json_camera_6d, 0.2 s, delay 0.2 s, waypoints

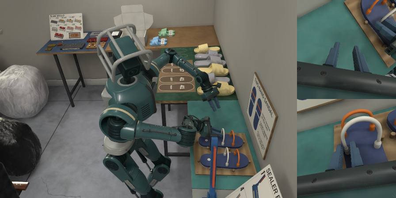R 421 201 1410, 93 33 14, -10 61 -78, 17. L 424 55 1500, 44 89 9, -77 43 -47, 30. Base. Camera 1088, -9 -80 -60
{"right": {"position": [0.421, 0.201, 1.410], "rotation": [0.343, -0.718, -0.606, -0.101, 0.613, -0.784], "gripper": 0.017}, "left": {"position": [0.424, 0.055, 1.500], "rotation": [0.457, -0.134, -0.879, -0.773, 0.430, -0.467], "gripper": 0.030}, "base": [0.000, 0.000, 0.000]}

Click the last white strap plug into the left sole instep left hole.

{"right": {"position": [0.421, 0.203, 1.412], "rotation": [0.341, -0.718, -0.607, -0.100, 0.614, -0.783], "gripper": 0.037}, "left": {"position": [0.421, 0.031, 1.482], "rotation": [0.456, -0.134, -0.880, -0.773, 0.429, -0.467], "gripper": 0.030}, "base": [0.000, 0.000, 0.000]}
